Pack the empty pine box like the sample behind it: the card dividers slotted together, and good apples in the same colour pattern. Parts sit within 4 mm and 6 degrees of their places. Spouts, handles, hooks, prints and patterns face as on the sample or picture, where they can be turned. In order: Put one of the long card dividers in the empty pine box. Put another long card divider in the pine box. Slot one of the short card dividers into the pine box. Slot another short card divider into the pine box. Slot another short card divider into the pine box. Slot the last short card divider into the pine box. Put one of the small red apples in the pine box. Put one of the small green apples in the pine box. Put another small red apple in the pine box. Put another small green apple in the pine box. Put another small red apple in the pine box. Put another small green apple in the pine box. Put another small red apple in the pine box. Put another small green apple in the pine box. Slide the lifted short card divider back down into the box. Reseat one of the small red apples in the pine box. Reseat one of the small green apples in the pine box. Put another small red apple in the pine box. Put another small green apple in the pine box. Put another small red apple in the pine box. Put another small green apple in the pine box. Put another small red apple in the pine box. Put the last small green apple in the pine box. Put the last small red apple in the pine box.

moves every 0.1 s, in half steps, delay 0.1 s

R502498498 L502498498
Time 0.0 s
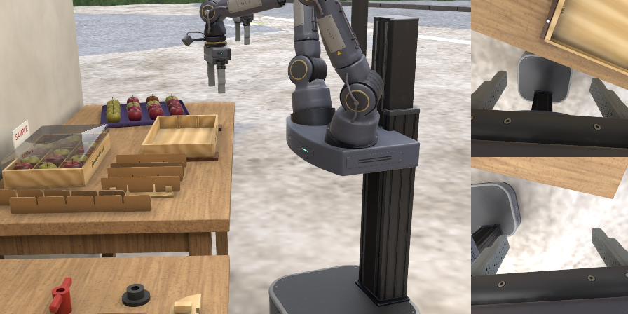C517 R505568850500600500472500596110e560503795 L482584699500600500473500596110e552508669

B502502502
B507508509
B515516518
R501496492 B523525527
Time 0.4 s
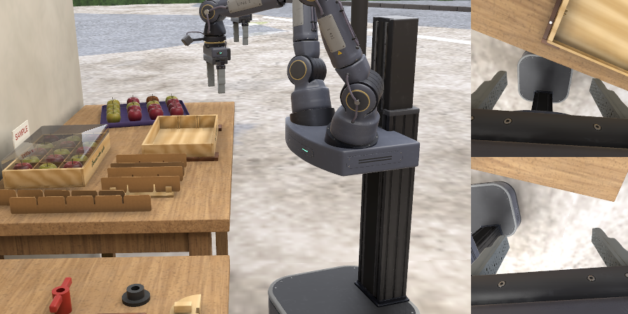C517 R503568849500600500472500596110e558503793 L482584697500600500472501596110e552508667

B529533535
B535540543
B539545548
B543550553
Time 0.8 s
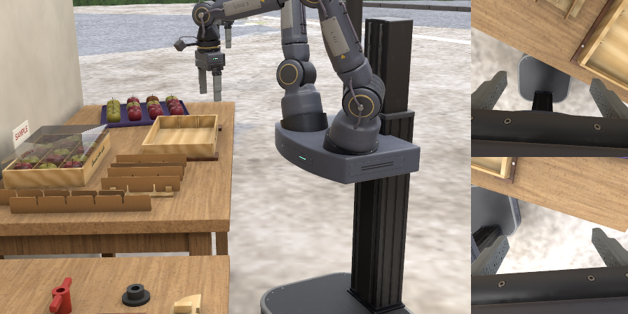C517 R482568819500600500461500592110e546503775 L478584667500600500461500592110e551508648

L502500498 B545553556
B546555559
B546554558
B545554557
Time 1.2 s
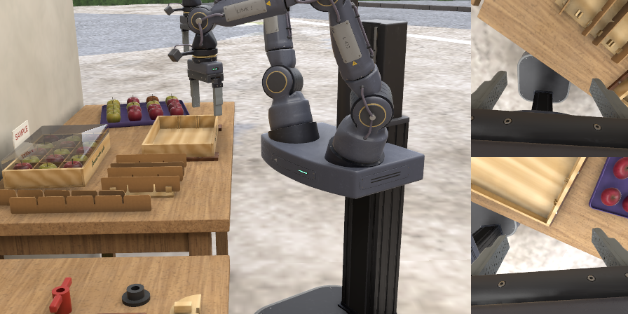C517 R460568781500600500449500586110e528503742 L477585629500600500449500586110e553508618

B542549552
B538545548
B534539542
B528532535
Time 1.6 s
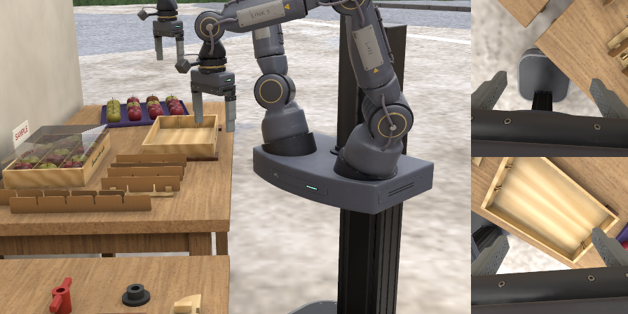C517 R442568731500600500435500576110e516503707 L484585584500600500435500576110e560508589

B523525528
B515516518
B507508508
hold
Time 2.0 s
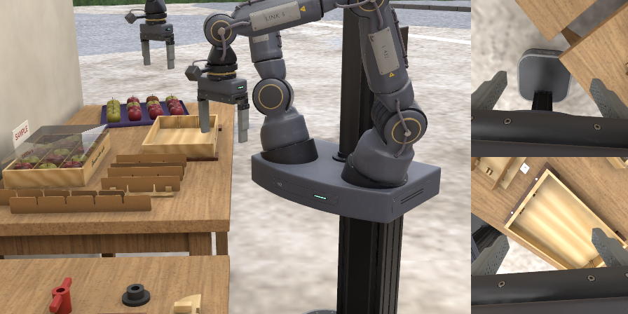C517 R437567709500600500430500571110e512503688 L489585565500600500430500571110e565508574

hold
hold
hold
hold
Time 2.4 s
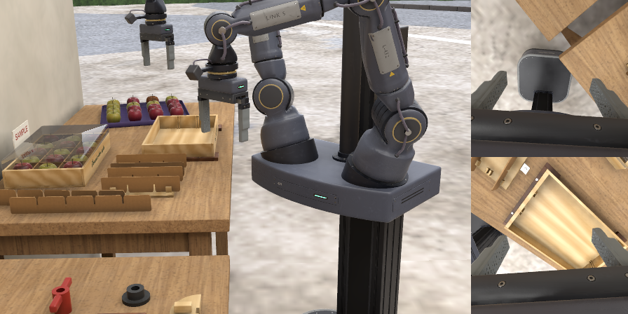C517 R437568709500600500430500571110e512503687 L489584566500600500430500571110e566508573

hold
hold
R493506481500502500460
R479514456500504500460
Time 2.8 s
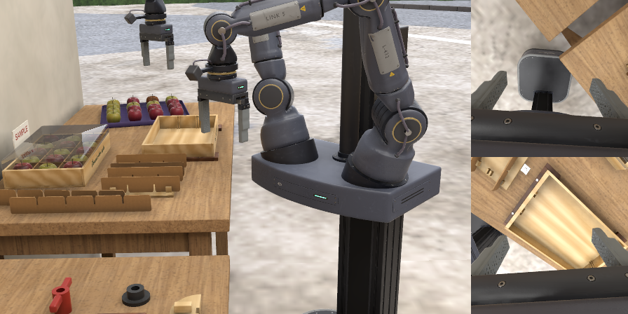C517 R437568709500600500430500571110e512503687 L489584566500600500430500571110e565508573

R463526429500510500460
R453532413500518500500
R449536404500522500460
R447536400500524502460
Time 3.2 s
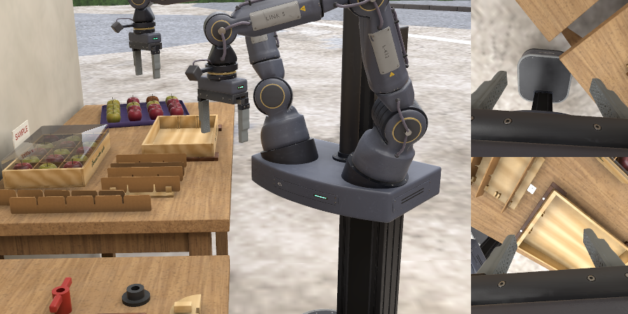C517 R430573697501600500435500576088e507504688 L489584566500600500430500571110e565508573

R449536401500526502460
R449536403500526502460
R447536400500526500469
R447536400500526502500
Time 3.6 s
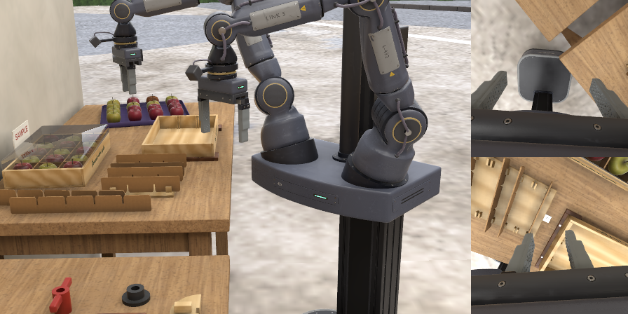C517 R417581674500600501451500587033e495507688 L489584566500600500430500571110e566508573

R449536403498526502500
R449536404498526502500
R447536402500528500500
R449536403500526500500
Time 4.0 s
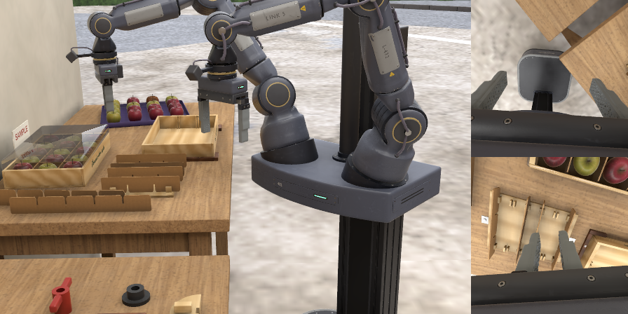C517 R406589654500600500468500595024e480513682 L489584566500600500430500571110e566508573

R449536403500526502500
R449538404500526502500
R452540407500524502500
R454542411500524502500
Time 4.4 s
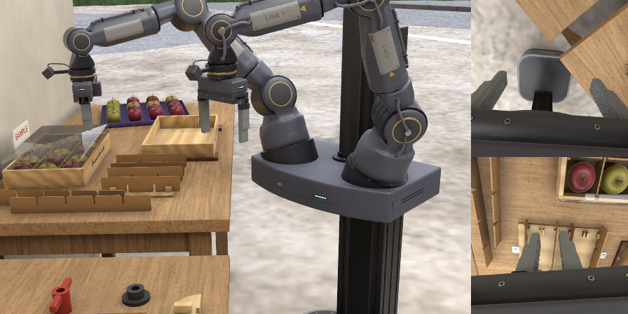C517 R395597634501600500487500599024e466523670 L489584566500600500430500571110e566508573

R457544418500524502500
R460548425500522502500
R463554431498518502500
R468558436498514502500
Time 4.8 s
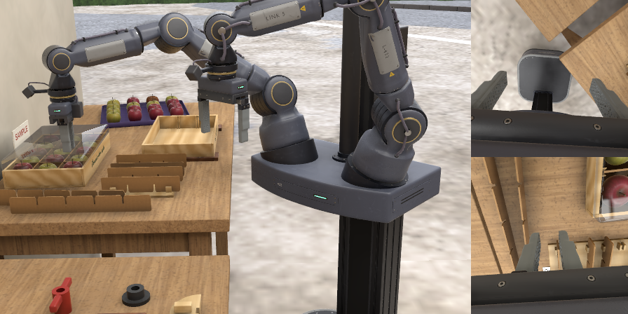C517 R387606619500600500501500600024e455536656 L489584566500600500430500571110e566508573

R474562447500510502500
R480562460
R488558476
R496544489
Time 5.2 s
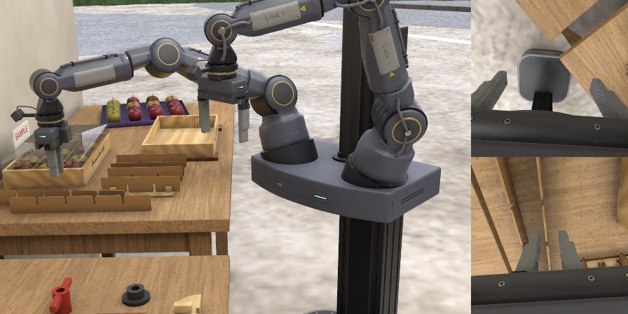C517 R381619608500600500508500600024e450551645 L489584566500600500430500571110e566508573

R500524498
hold
hold
hold
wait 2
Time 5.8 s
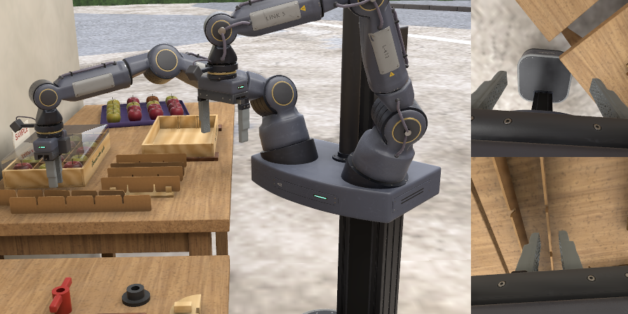C517 R380625607500600500508500600024e448555644 L489584566500600500430500571110e566508573

R506496501
hold
hold
hold
R502512498
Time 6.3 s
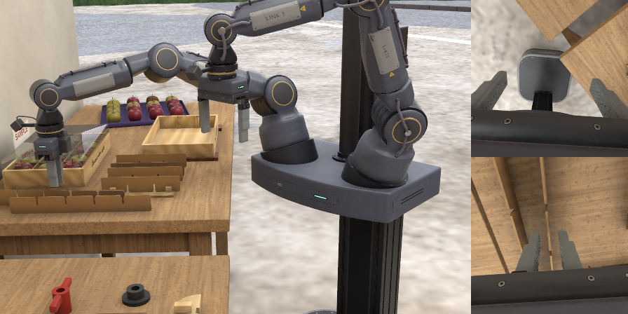C517 R380625607499600500508500600024e449554644 L489584566500600500430500571110e566508573

R500528498
R500544500
R502546500
R504540501
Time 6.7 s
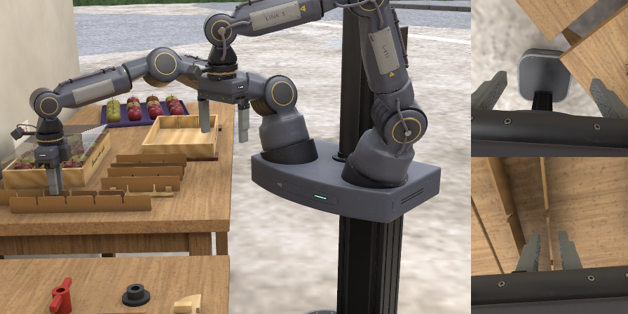C517 R379631607500600500508500600024e448557643 L489584566500600500430500571110e566508573

R504528501
R502514500
hold
R502498500500500500500
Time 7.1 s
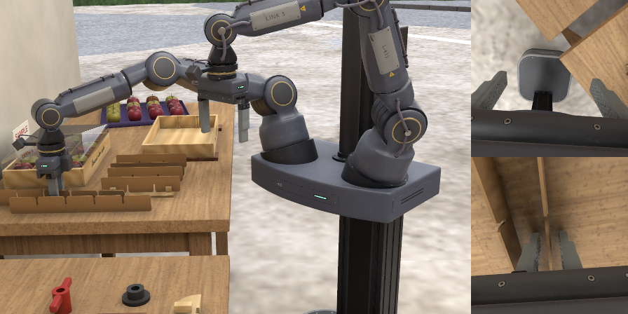C517 R379637607500600500508500600024e447560643 L489584566500600500430500571110e566508573

R504496501500500500476
hold
hold
hold
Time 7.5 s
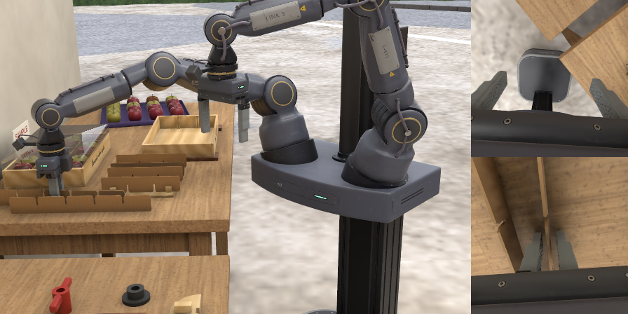C517 R380637607500600500508500600010e447560643 L489584566500600500430500571110e566508573

hold
hold
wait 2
R502474500e499500504
R502448500
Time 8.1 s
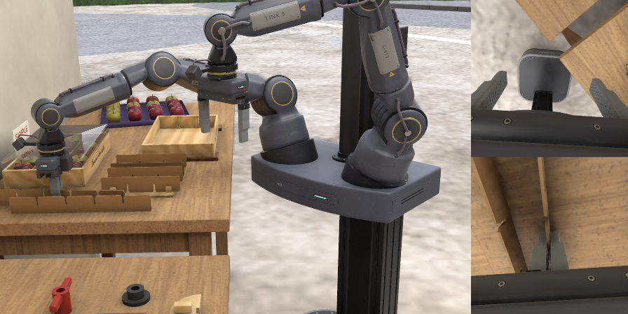C517 R380637607500600500508500600002e447560643 L489584566500600500430500571110e566508573

R504420501
R508404503
R517408519500502500500
R527428543500504498500
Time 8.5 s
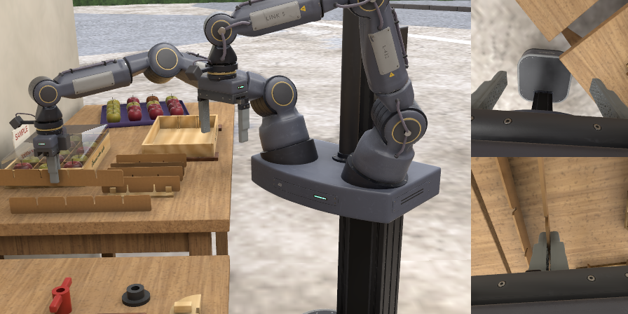C517 R380623607499600500508500600002e449554644 L489584566500600500430500571110e566508573

R543452572500512498500
R556472592500522500500
R564488602500530500500
R566496602500534500500
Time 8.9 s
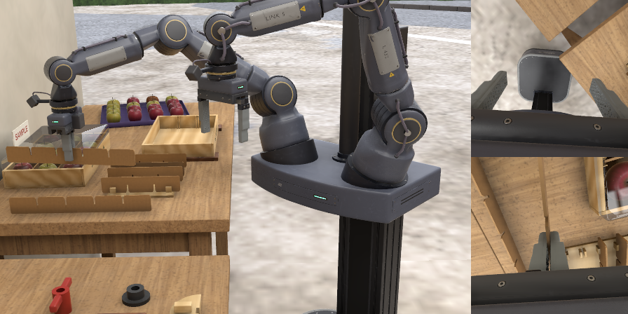C517 R388612622499600500519500598002e455538656 L489584566500600500430500571110e566508573

R564500602500536498500
R562500601500536498500
R563498599500536498500
R562498601500536500500
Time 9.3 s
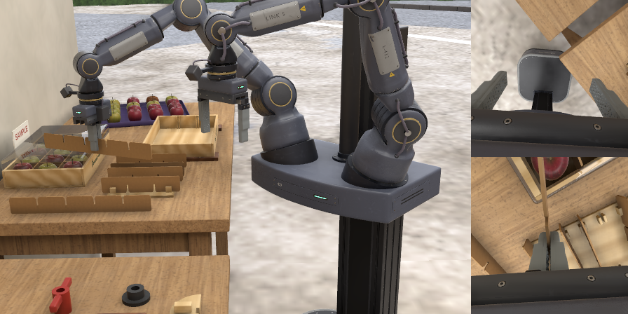C517 R401612642500600500543500590002e466523670 L489584566500600500430500571110e566508573

R564498602500536500500
R563498599500536500500
R562498601500536500500
R562498601500536500500
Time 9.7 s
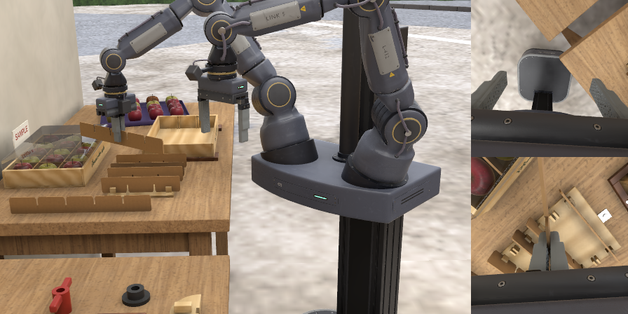C517 R413613663500600500565501576002e478515679 L489584566500600500430500571110e566508573

R563498599500536498500
R561498597500536498500
R562498601500536500500
R564498604502536500500
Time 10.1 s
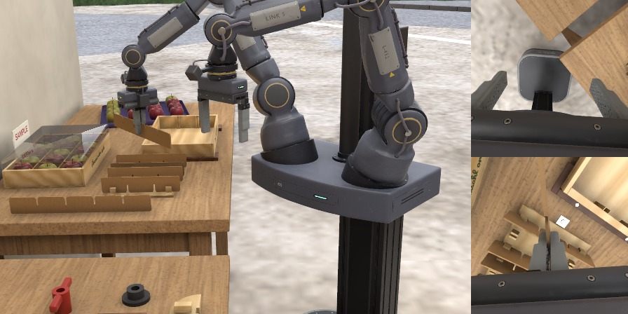C517 R425613684500600499582500557002e489510685 L489584566500600500430500571110e566508573

R563498599502534500500
R561498599500534498500
R562498601500536500500
R561500599500536500500
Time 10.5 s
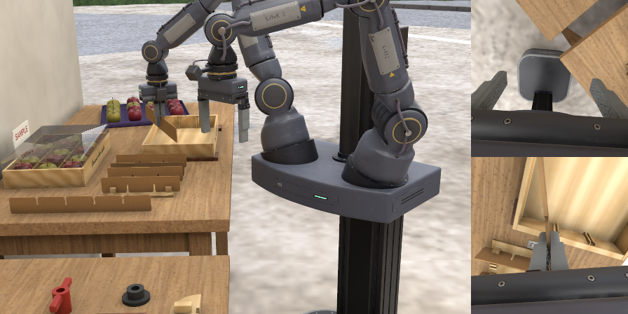C517 R436613702500600500593500538002e497507688 L489584566500600500430500571110e566509573

R563498599502536500500
R563500599500536498500
R560502595500532500500
R556508590500526500500
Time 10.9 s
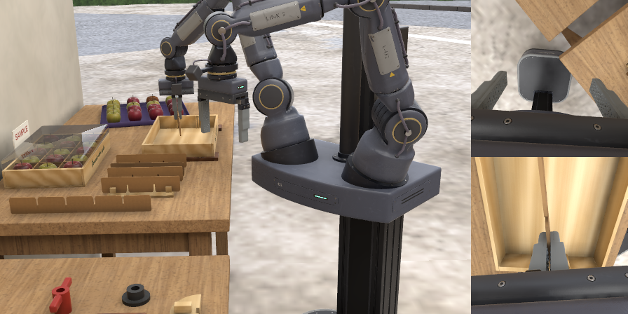C517 R448613723500600500599500513002e500506689 L489584566500600500430500571110e565509573

R550518579502518500500
R542530566502510500500
R527538543
R515536523500502500500e472516520
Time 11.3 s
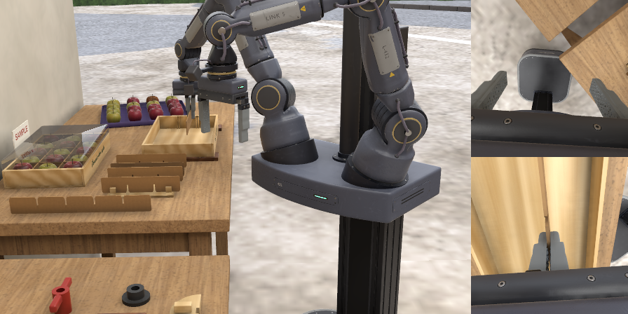C517 R458617739500600500600500499002e495508691 L489584566500600500430500571110e565509573

R507522505
R504508501
hold
hold
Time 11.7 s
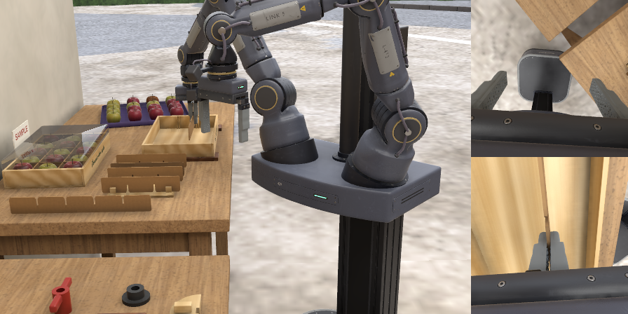C517 R460622742500600500600500498002e491510693 L489584566500600500430500571110e565508573

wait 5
R500500500
R498502498500498500500
R500506498
R502508500
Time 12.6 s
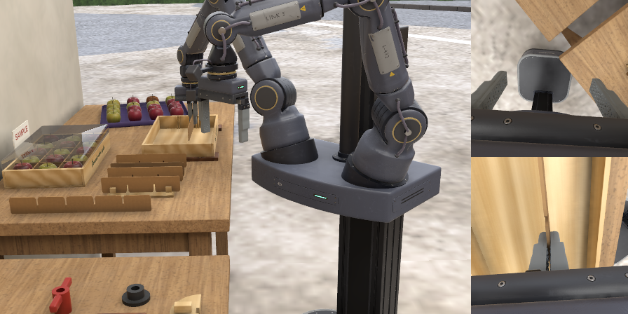C517 R459622742500600500600500498002e491511693 L489584566500600500430500571110e565508573

R502508500
R502506500
hold
hold
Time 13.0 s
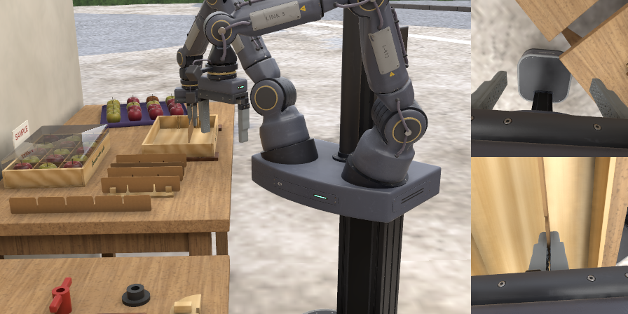C517 R459624742500600500600500499002e490511694 L489584566500600500430500571110e565508573

hold
R502512500
R502524500
R502532498
R502532500
